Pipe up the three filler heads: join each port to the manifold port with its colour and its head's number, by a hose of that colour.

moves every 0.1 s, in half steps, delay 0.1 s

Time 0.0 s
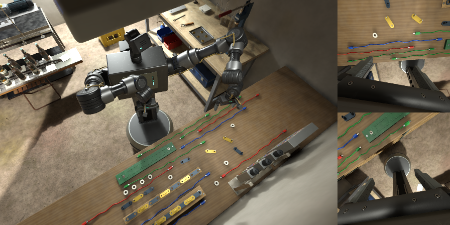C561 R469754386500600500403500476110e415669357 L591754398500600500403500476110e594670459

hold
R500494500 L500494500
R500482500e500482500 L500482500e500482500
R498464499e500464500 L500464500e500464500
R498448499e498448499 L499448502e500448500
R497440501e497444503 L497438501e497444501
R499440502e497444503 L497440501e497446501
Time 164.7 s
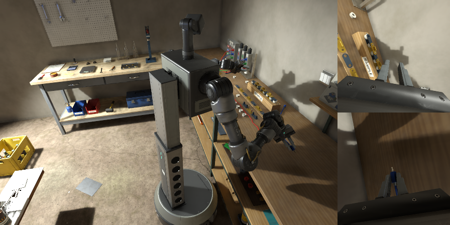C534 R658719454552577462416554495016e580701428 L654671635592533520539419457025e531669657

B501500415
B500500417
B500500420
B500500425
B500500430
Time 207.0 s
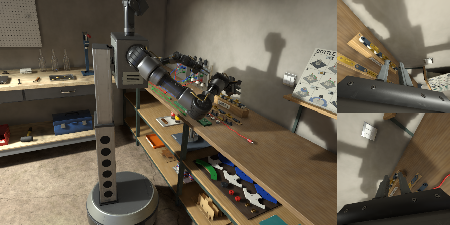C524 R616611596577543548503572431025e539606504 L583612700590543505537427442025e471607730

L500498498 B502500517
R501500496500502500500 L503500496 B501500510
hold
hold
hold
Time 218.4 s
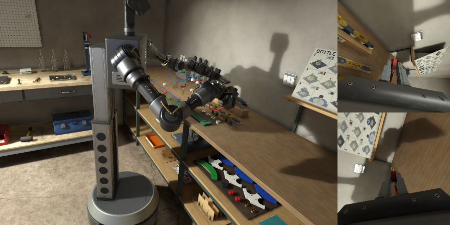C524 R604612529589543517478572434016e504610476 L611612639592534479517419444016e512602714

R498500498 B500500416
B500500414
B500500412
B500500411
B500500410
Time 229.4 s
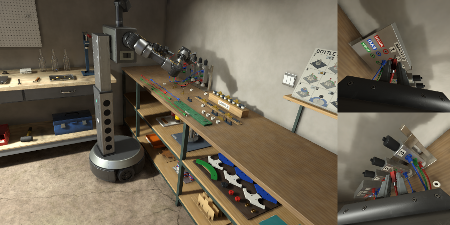C524 R565612796560552561525561425016e515606694 L517612884590536525544425450016e394600894

R492516531462484496500 L538508483517532518500
R494526529464484497500 L535514487514532521500
R498538530466484497500 L533518490512530523500
R502548531468486498500 L528522493509528526500
R504560531470488498500 L523526497506526530500
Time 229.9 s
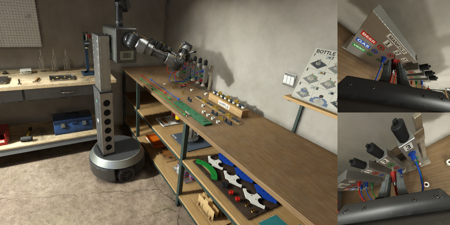C524 R564618803554567551536536414016e519597709 L525615881587548507539439431016e403593893

R504568529474488499500 L523532497504524529500e558452487
R507570528476490497500 L523536497503520527500
R507570524482492498500 L524542491502514521500
R508566522488496498500 L525544487501510515500
R509560516 L524546482
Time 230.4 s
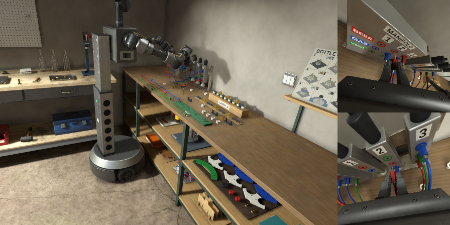C524 R566634810551575541544518412016e518596720 L531624880576565495539449423016e416584890

R507550514 L522542484
R505532507 L515530489
hold
L500500500
hold
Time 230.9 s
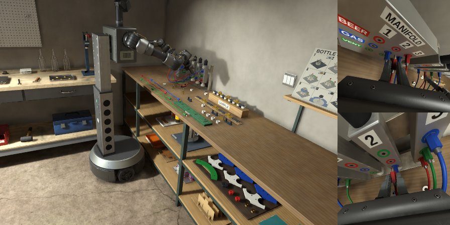C524 R567642812552575541544517412016e516599721 L535631877575566494539450423016e421587885

hold
hold
R500500500
hold
hold
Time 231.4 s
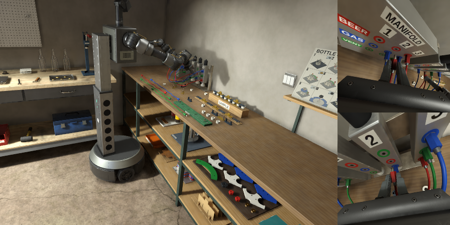C524 R567642812552575541544517412016e516599721 L535631877575566494539450423016e421587885

hold
hold
hold
R502500500 L502500500
R509498506e505486507 L509500506
R518498510500498502500 L518500510
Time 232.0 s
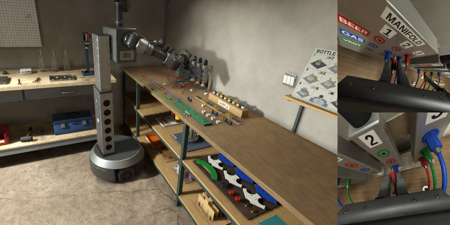C524 R567642812552575541544517412016e516599721 L535631877575566494539450423016e421587885

R522496511 L520498510
R519500508 L517500508
R513500507 L513500507
R511500506 L511500506
R513498509 L515498507
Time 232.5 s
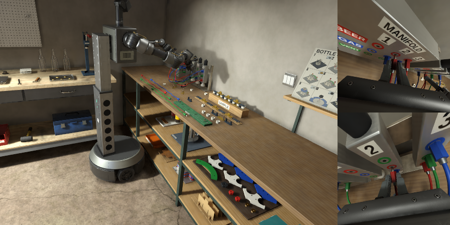C524 R572642814551576541545517412016e517596724 L539631879575566494539450423016e424586883

R517500508 L517500508
R515502507 L515502507
R513502507502502498500
R513502507
L511502506500498498500
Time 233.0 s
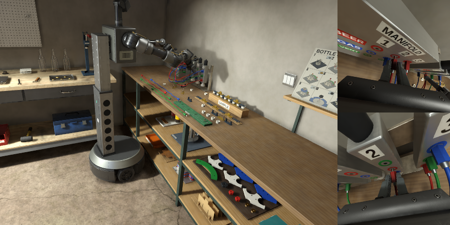C524 R573642815551576541544517412016e517594727 L540631880574567494539450422016e427584881

hold
hold
hold
R517504508 L518504510
R526506511 L527506516503496496500
R534508515503502496500 L533508519
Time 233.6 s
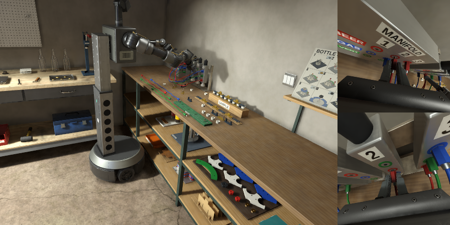C524 R573642815551576541544518412016e517595727 L540631880574567494539450423016e427584881

R542510517 L540512522
R549514520 L548514526501496496500
R554514523503502495500 L553516529501494494500
R554516523 L553516531
R545514519 L544514525
